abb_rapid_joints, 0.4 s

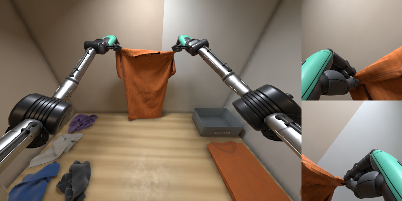R joints 83 18 -49 46 30 -24 24, 813 -172 629, 78 11 -61, 61 9 79, 0, tips 14 43 123, 23 52 126, 5 41 122, -12 47 122, -28 49 109. L joints 78 16 -29 46 32 -28 4, 811 209 628, 78 -10 -62, -61 8 -79, 0, tips 17 -43 125, 22 -57 127, 4 -46 125, -12 -47 121, -28 -49 109. Torso joints 449. Base. Head 0 34. Camera 90 0 726, 82 0 -57, 0 -100 0
T_ROB_R: MoveAbsJ [83.5,18.3,-49.4,45.6,30.4,-24.4,24.2], vmax, fine, tool0;
T_ROB_R: g_MoveTo 0.0;
T_ROB_R: Set_thumb [14.5,43.4,123.4];
T_ROB_R: Set_index [23.1,52.1,126.3];
T_ROB_R: Set_middle [4.6,41.1,122.4];
T_ROB_R: Set_ring [-12.4,47.3,121.6];
T_ROB_R: Set_little [-27.9,48.6,109.3];
T_ROB_L: MoveAbsJ [77.8,15.7,-29.2,46.0,31.6,-27.9,4.0], vmax, fine, tool0;
T_ROB_L: g_MoveTo 0.0;
T_ROB_L: Set_thumb [17.3,-43.5,124.8];
T_ROB_L: Set_index [21.8,-57.4,127.2];
T_ROB_L: Set_middle [3.6,-46.3,124.8];
T_ROB_L: Set_ring [-12.4,-46.7,121.1];
T_ROB_L: Set_little [-27.6,-48.9,109.0];
Set_torso [448.8];
Set_base [0.0,0.0,0.0];
Set_head [0.0,34.5];

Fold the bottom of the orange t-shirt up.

T_ROB_R: MoveAbsJ [74.5,25.1,-46.7,62.4,24.1,-31.0,30.9], vmax, fine, tool0;
T_ROB_R: g_MoveTo 0.2;
T_ROB_R: Set_thumb [22.0,82.2,98.5];
T_ROB_R: Set_index [17.3,23.9,111.5];
T_ROB_R: Set_middle [5.7,34.6,118.3];
T_ROB_R: Set_ring [-12.3,47.8,121.9];
T_ROB_L: MoveAbsJ [67.3,20.3,-27.0,62.7,25.6,-34.2,11.1], vmax, fine, tool0;
T_ROB_L: Set_thumb [21.9,-86.3,97.1];
T_ROB_L: Set_index [19.0,-28.0,113.1];
T_ROB_L: Set_middle [5.8,-35.1,118.0];
T_ROB_L: Set_ring [-12.4,-47.3,121.2];
T_ROB_L: Set_little [-27.6,-49.6,109.0];
Set_base [0.0,-0.1,0.0];
